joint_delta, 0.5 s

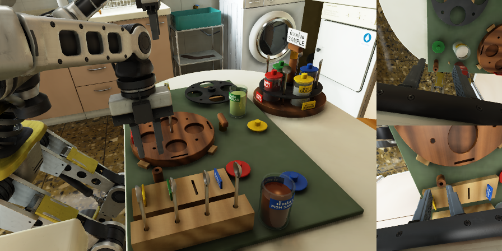R joints 124 48 -122 120 -77 82 -37, 380 -219 93, 3 -13 -99, 98 19 0, 28. L joints 124 49 -96 106 -63 102 -121, 385 202 234, 0 0 -100, 0 -100 0, 52. Torso joints 263. Base. Camera 464 -627 400, -1 85 -53, 100 -5 -8

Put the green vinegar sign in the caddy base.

R479565459425449493374500 L499500499501499499501500 B500500500
